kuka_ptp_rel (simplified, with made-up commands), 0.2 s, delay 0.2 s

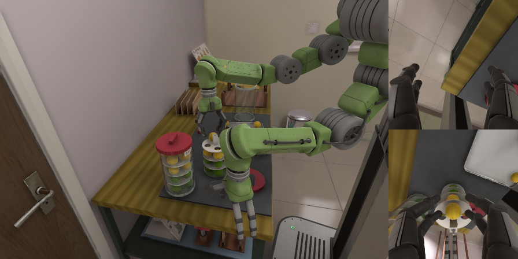R joints -36 36 23 45 140 131 -49, 521 159 176, -8 9 -99, -78 -63 0, 46, tips 18 -31 146, 18 31 147, -18 31 147, -18 -31 146. L joints 45 -29 57 75 134 130 -142, 319 437 88, 0 0 -100, 64 -76 1, 126, tips 18 74 147, 18 -74 147, -18 -74 147, -18 74 147. Torso joints 837. Base. Camera 184 861 632, 45 -74 -50, -88 -47 -8

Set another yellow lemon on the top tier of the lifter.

R: PTP_REL {A1 0.50, A2 -3.48, A3 4.17, A4 1.94, A5 -2.46, A6 3.89, A7 -2.40}
L: PTP_REL {A1 0.01, A2 -0.06, A3 0.03, A4 0.05, A5 -0.01, A6 0.02, A7 -0.03}
